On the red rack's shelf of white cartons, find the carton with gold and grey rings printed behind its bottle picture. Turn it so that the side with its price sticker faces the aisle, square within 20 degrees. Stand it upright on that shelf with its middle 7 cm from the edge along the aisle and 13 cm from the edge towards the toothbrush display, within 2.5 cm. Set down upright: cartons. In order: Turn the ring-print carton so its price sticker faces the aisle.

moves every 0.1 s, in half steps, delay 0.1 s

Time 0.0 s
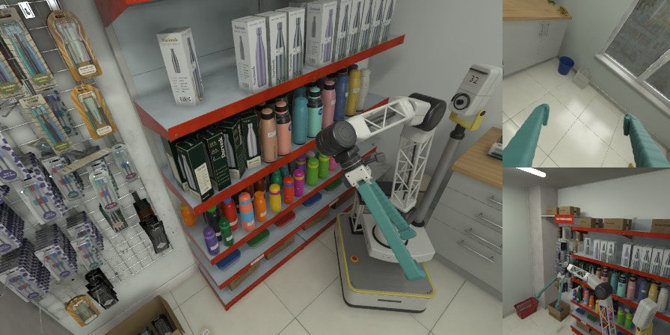C538 R606684361549569447460464416190e660634488

hold
R500496500
R500486500e500486500
R500470500e500468500
R500456500e500456500
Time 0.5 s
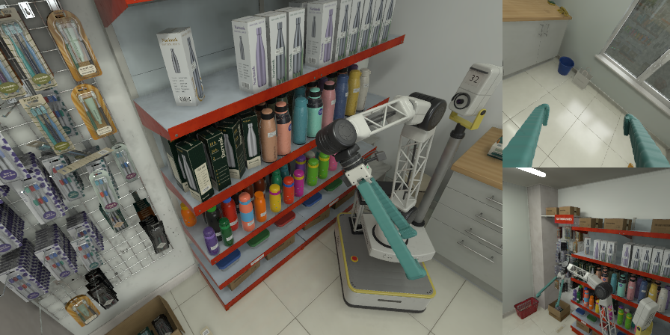C538 R606681361549569447460464416190e660631488

R500448500e499456498
R500446500e499458498
R502452499e500458500
R502458499e500458500
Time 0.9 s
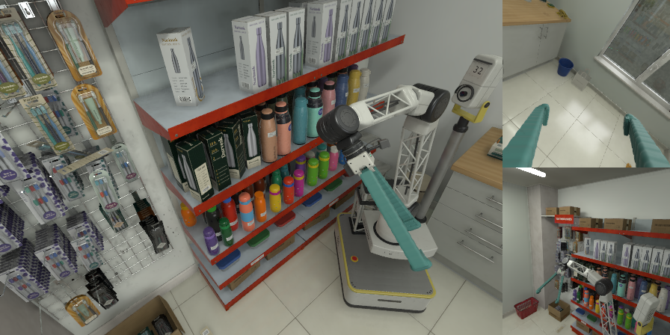C538 R606671361549569447460464416190e659624488

R500460500e500458500
R500460500e500458500
R500458500e500458500
R500458500e501458502
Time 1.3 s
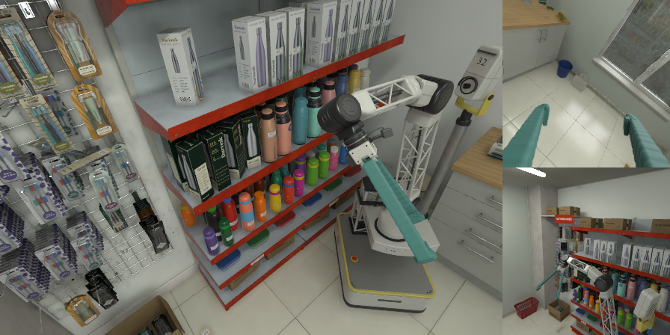C538 R606662361549569447460464416190e659615488

R501460502e501458502
R501462502e501458502
R500468500e501458502
R500480500e503466501
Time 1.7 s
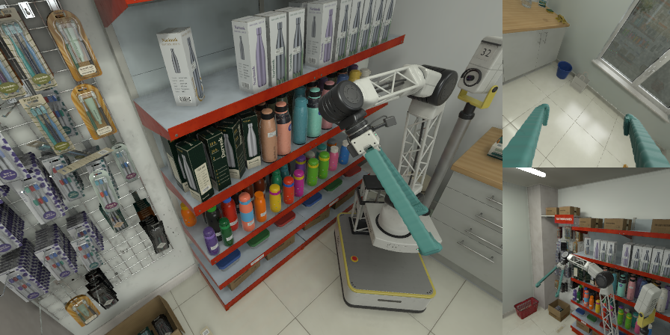C538 R606654362549569447460464416190e659606488

hold
R500498500
hold
hold
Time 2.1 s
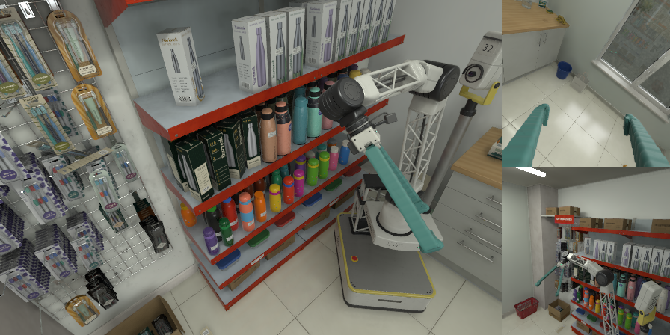C538 R606652362549569447460464416190e660602488

hold
R491494500498504501460
R479488503497508502460
R465482508496514505460
R455478509494520506500
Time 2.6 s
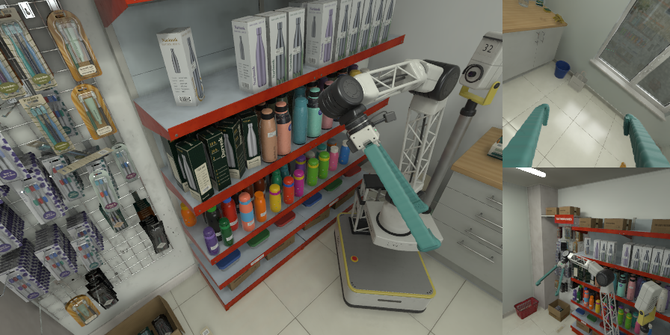C538 R604651362547569445458463417190e660602489

R442470515492526507460
R431464516492530509460
R420460517492534509466
R418458521490536510500
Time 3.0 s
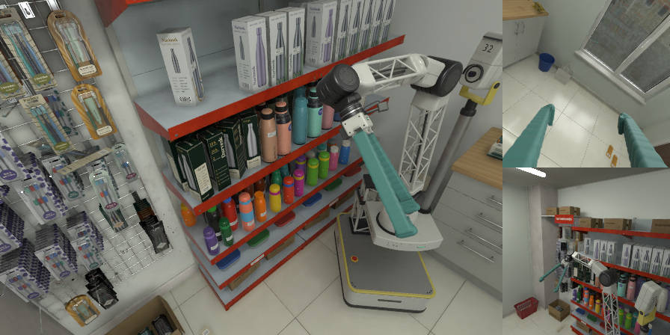C538 R592646364535567434446457428159e666600495

R414458523490536510500
R415456525489538509500
R413456524489538509500
R413456528489536509500
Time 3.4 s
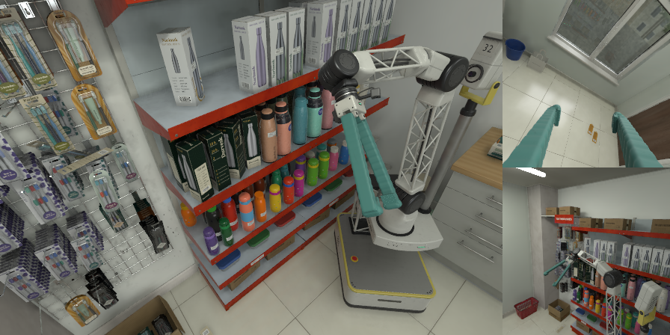C538 R575637369514563423433449446134e675599501

R411456529489538509500
R412456531486538508500
R414454535486538508500
R410458537488538507500
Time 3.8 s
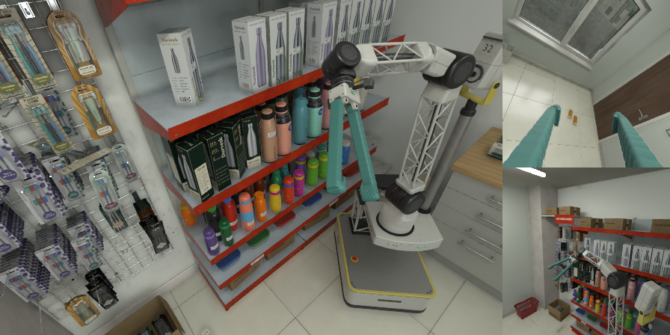C538 R556627375491555417424442469134e683598506

R412454540486536508500
R413454542485536506500
R412456543485538506500
R415456545485538506500
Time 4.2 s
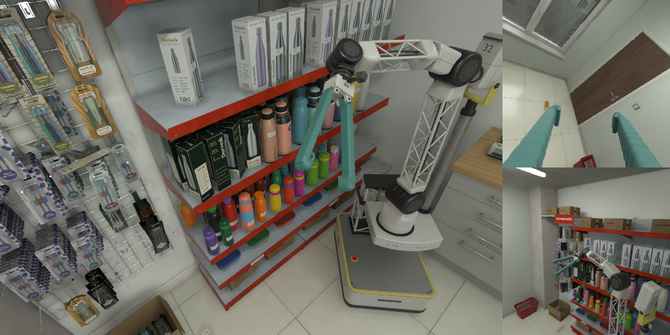C538 R538618384469546417422438494134e690598508

R416456550482538505500
R413458554482536505500
R417458556482536505500
R420456557481536506500
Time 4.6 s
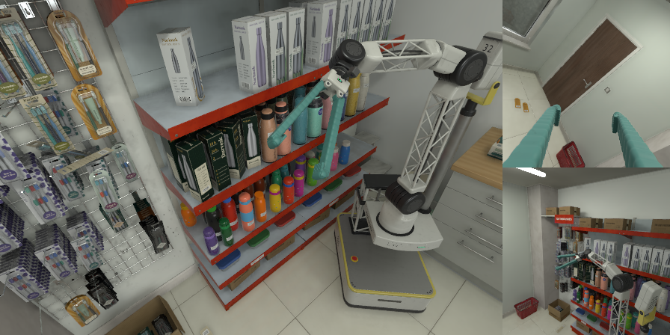C538 R520609394449536422425437521134e695598510

R421458560481536506500
R422460562480536505500
R424460566480536505500
R426462569480534505500
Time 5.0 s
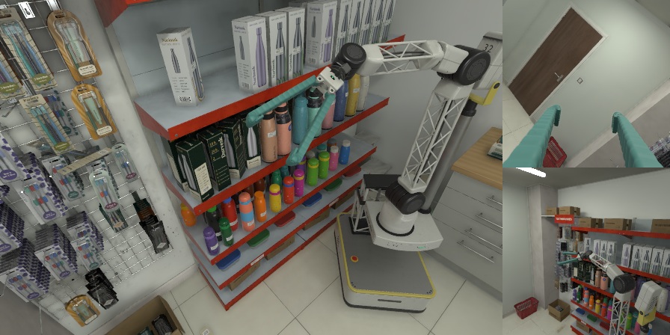C538 R503600406431524432434440546134e699598511

R430464571481534506500
R431466573479534507500
R436464577478534506500
R438468581478534506500
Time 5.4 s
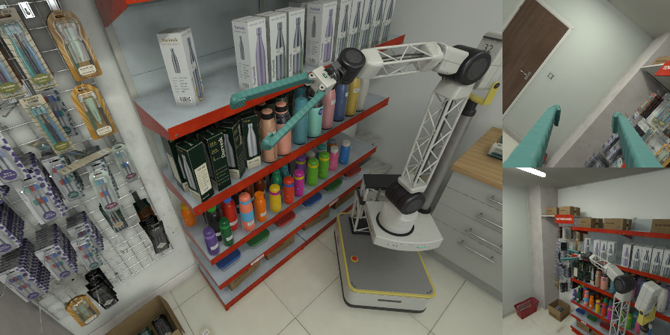C538 R488593421417513446449447567134e699598511

R440468582477534508500
R443470582477532508500
R448474582479532507500
R454476581479530507500
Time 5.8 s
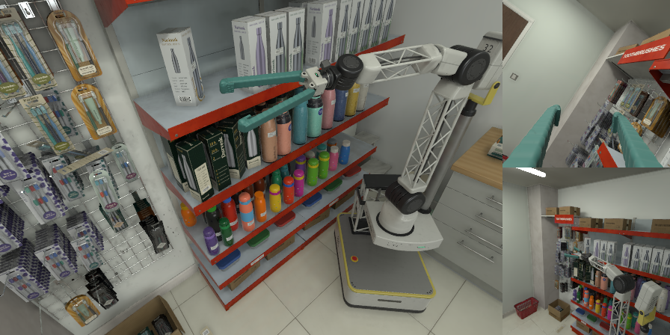C538 R476586438407502465467457584134e697598511

R458478581480530509500
R458476588480530509500
R461476593478532510500
R464478599478532510500
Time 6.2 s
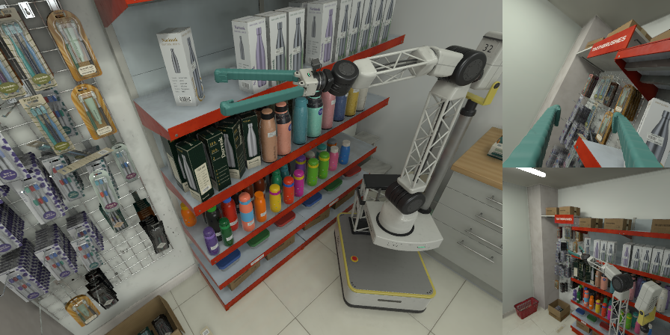C538 R465580459401493487489471595134e692598509

R465482598479532512500
R469482600480532514500
R474482597480532514500
R480484591482530513500
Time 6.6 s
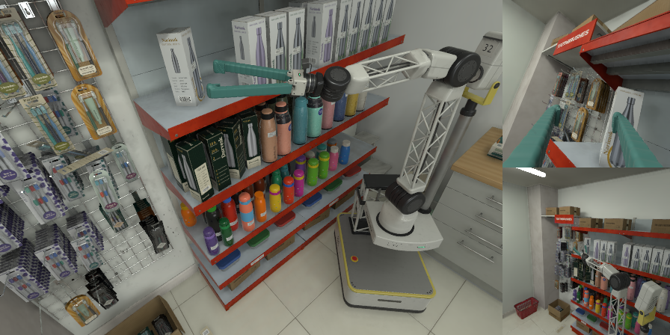C538 R459576477401486506508484598134e687598507

R484490578485526511500
R488492564489522509500
R492496546491518508500
R494496531494514506500
